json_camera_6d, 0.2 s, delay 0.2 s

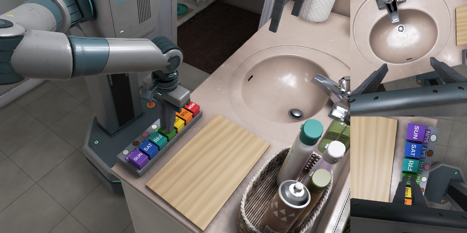R -24 30 869, 1 68 74, -78 -46 43, 14. L 356 -315 934, 0 67 74, -70 53 -48, 128. Camera 726, 0 -67 -74
{"right": {"position": [-0.024, 0.030, 0.869], "rotation": [-0.626, 0.575, -0.526, -0.780, -0.458, 0.427], "gripper": 0.014}, "left": {"position": [0.356, -0.315, 0.934], "rotation": [0.714, 0.516, -0.473, -0.700, 0.531, -0.478], "gripper": 0.128}}

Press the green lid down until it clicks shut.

{"right": {"position": [-0.023, 0.029, 0.866], "rotation": [-0.626, 0.578, -0.524, -0.780, -0.463, 0.422], "gripper": 0.014}, "left": {"position": [0.357, -0.313, 0.934], "rotation": [0.714, 0.517, -0.472, -0.700, 0.532, -0.477], "gripper": 0.128}}
